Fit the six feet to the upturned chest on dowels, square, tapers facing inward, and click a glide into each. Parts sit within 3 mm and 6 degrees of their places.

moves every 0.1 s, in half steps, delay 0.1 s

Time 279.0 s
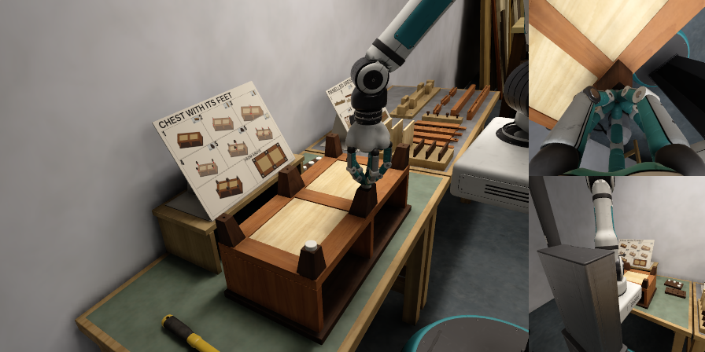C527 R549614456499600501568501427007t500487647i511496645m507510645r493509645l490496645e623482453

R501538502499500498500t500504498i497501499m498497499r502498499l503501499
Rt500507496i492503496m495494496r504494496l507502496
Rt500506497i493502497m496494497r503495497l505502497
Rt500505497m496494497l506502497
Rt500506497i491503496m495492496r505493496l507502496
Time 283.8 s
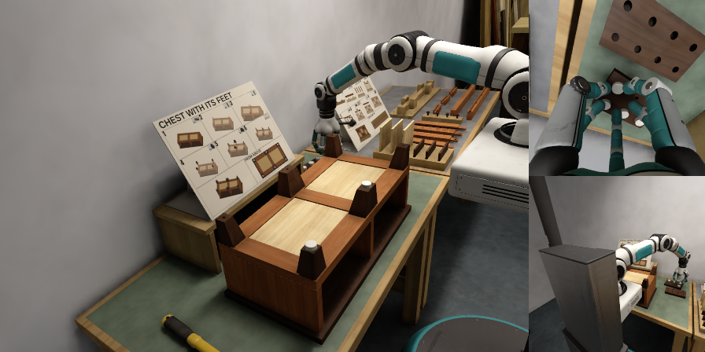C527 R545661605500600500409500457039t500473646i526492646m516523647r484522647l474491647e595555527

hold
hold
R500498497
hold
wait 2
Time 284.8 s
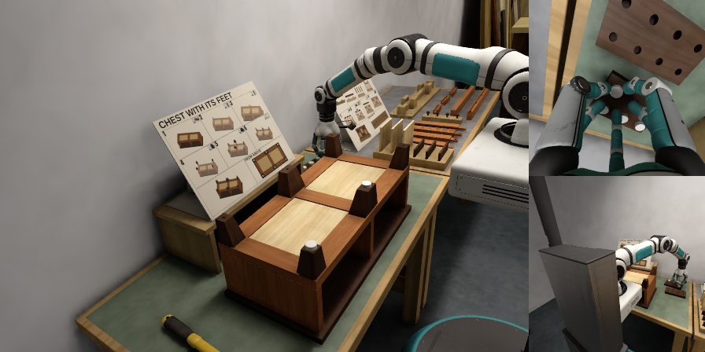C527 R545667605500600500409500457039t500473646i526492646m516523647r484522647l474491647e594559527

R502528499t500504500i496501500m497496500r503496500l505502500
R502518499
Rt500504500i496501500m497496500r504496500l505502500
R502504496t500504500i495501500m497496500r503496500l505502500
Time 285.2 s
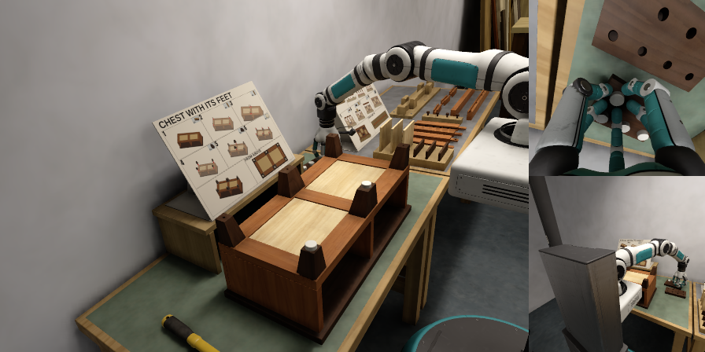C527 R545670605500600500409500457030t500476646i523493646m513519647r487518647l478493647e594562527

Rt500504500i496501500m497496500r503496500l505502500
Rt500504500i495502500m497496500r503496500l505502500
R503504498t500504500i495502500m497496500r503496500l505502500
Rt500504500i495502500m497496500r503496500l505502500
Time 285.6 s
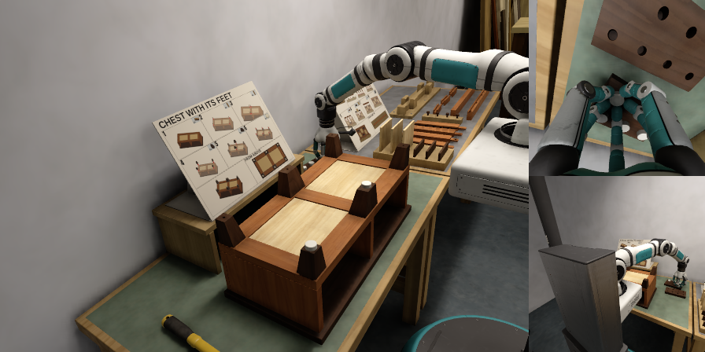C527 R545670605500600500409500457020t500481647i518494647m510515647r490514647l483495647e594562527

Rt500501500i499500500m500499500r501499500l501500500
Rt500503498i495502497m497495497r503495497l505502497
hold
R503500498
R503492498m497496498r502496498
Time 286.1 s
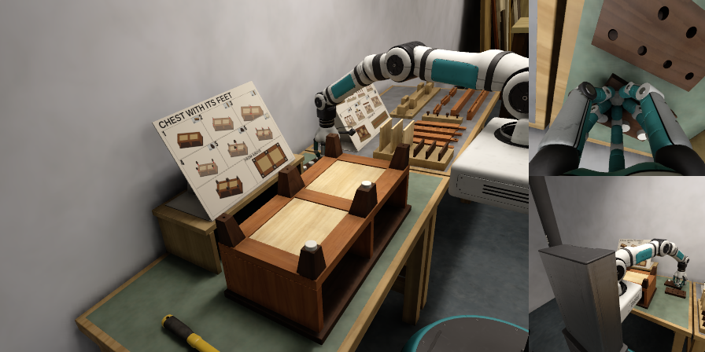C527 R545670605500600500409500457019t500482646i518494647m510514647r490513647l484495647e594562527

R503482498l505501498
R502474499
R503474498
R502476496
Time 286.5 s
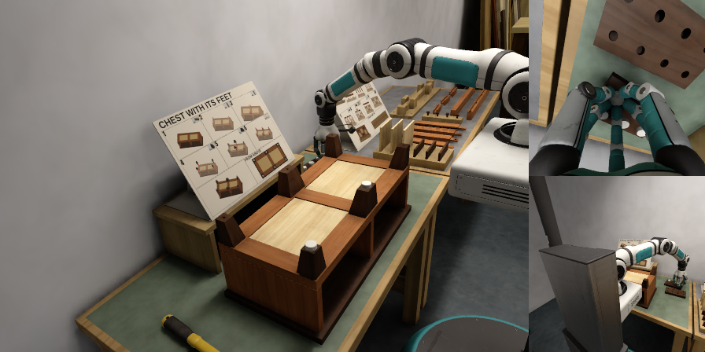C527 R545667605500600500409500457019t500481646i518494647m510514647r490513647l484495647e594558527

R502484499
hold
R502498499
Ri495501498r503497498
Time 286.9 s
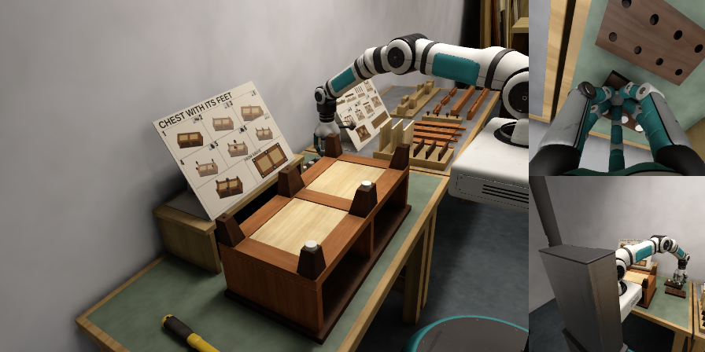C527 R545665605500600500409500457019t500481646i518494647m510514647r490513647l484495647e594557527

R500496497
R502484496
R504466489
R515444471500498500500
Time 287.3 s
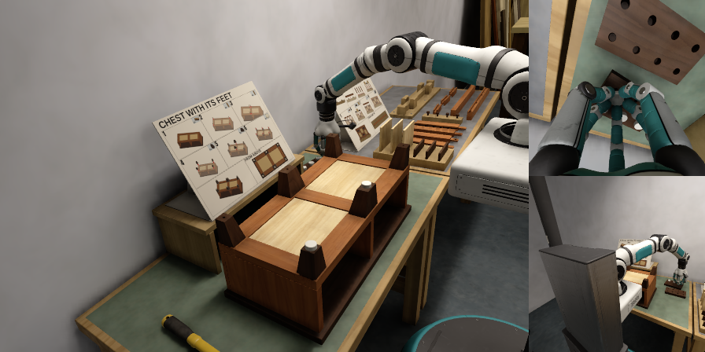C527 R546660603500600500410500457019t500481646i518494647m510514647r490513647l484495647e595553526

R526428448500496500500
R534418429500494500500
R537420417499494498500
R541424409499494498500
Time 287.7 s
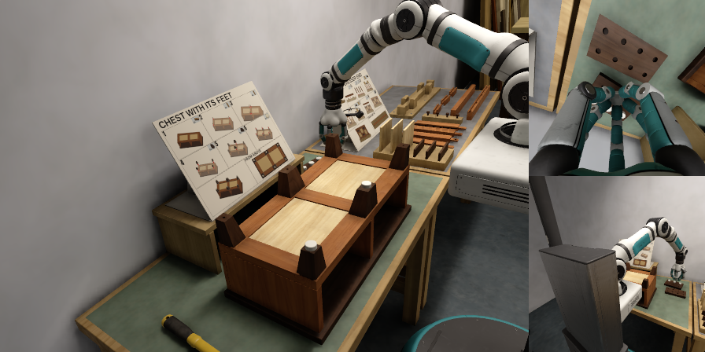C527 R553643587500600501411500454019t500481646i518494647m510514647r490513647l484495647e599526518

R543426405499494498500
R546428402499492498500
R548432401497492500500
R548434401497492500500
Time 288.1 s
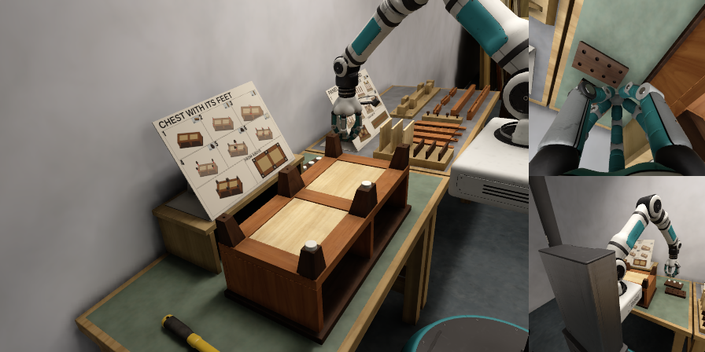C527 R562629568500600501414500449019t500481646i518494647m510514647r490513647l484495647e607503502

R547434399499492498500
R548436398499492498500
R548438398497492500500
R548438398497492500500
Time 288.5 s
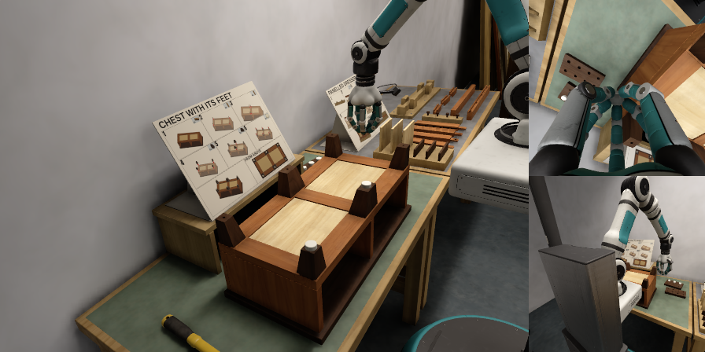C527 R574614543500600501417500444019t500481646i518494647m510514647r490513647l484495647e619488482

R549440395499494498500
R549444395499494498500
R548448398497494500500
R544460409497496500500
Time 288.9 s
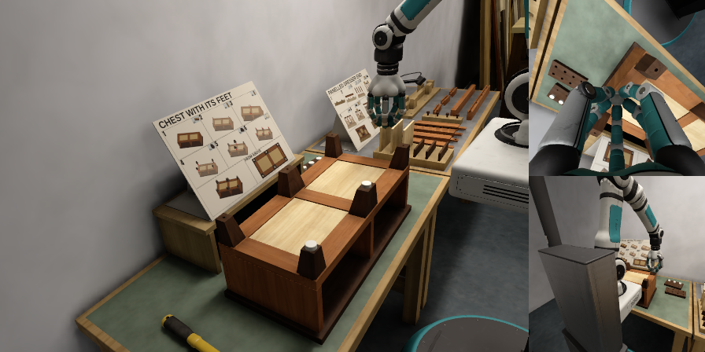C527 R583604523500600501420500440019t500481646i518494647m510514647r490513647l484495647e635481460

R538476424
R524500449
R512520473
R506524491
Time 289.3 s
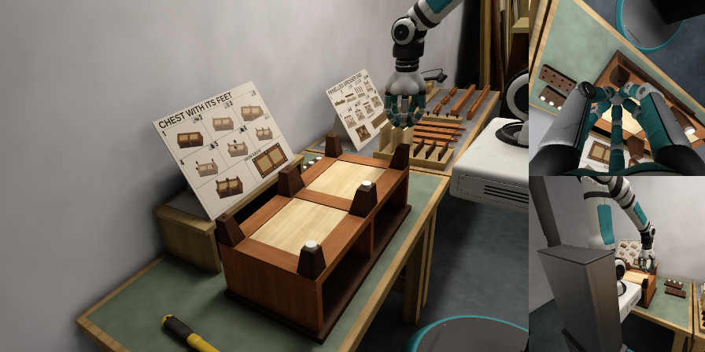C527 R589603511500600501420500440019t500481646i518494647m510514647r490513647l484495647e644480450

R502520499
R501514502
R503508500
R503504500
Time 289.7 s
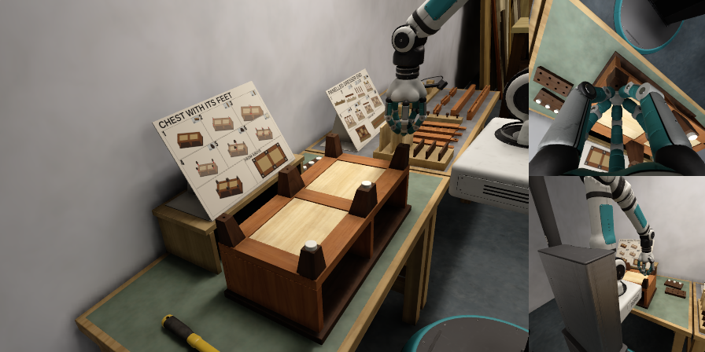C527 R589606511500600500420500440019t500481646i518494647m510514647r490513647l484495647e642480452

hold
hold
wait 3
R501500504
hold
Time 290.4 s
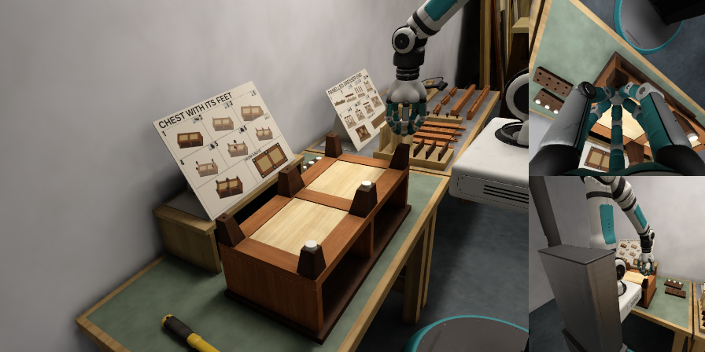C527 R589607511500600500420500440019t500481646i518494647m510514647r490513647l484495647e642480452

hold
hold
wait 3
R502510499
R502520499
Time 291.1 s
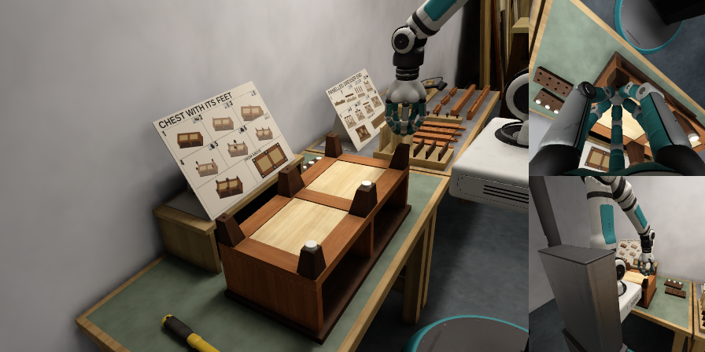C527 R589608511500600500420500440019t500481646i518494647m510514647r490513647l484495647e641480453

R502522499
R503520500
R503516500
R501512502
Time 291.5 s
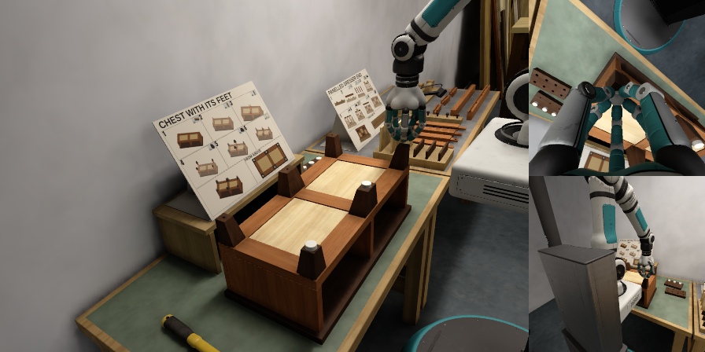C527 R589612511500600500420500440019t500481646i518494647m510514647r490513647l484495647e638480456

R500508500
R502506499
R503506500
R503506500
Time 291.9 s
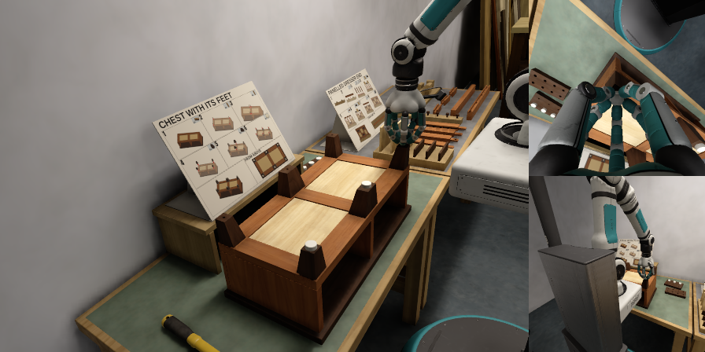C527 R589614511500600500420500440019t500481646i518494647m510514647r490513647l484495647e637480457

hold
hold
hold
R501502502t500501500i498501499m499498499r501498499l503501499
Rt500501500i499500500m500499500r500499500l501500500
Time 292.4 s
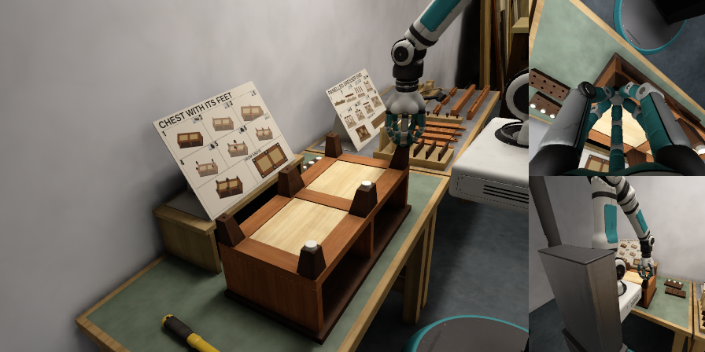C527 R589615511500600500420500440019t500481647i518494647m510514647r490513647l484494647e637480458

R503502500t500499500i501500500m500501500r500501500l499500500
R502498499m501501500r500501500
R503490500t500499500i501500500r499501500l499500500
R503484500t500498500i501499500m501501500r499501500l498499500
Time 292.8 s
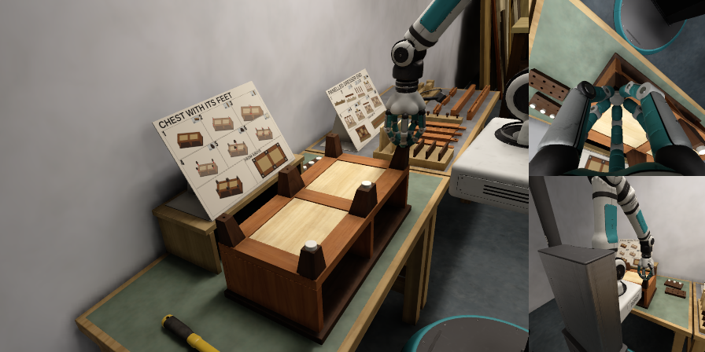C527 R589614511500600500420500440022t500480647i519494647m511515647r490515647l483494647e637480457

R503488500t500497500i503499500m502503500r498503500l497499500
R503494500l497499500
Rt500499500r497503500l497499500
hold
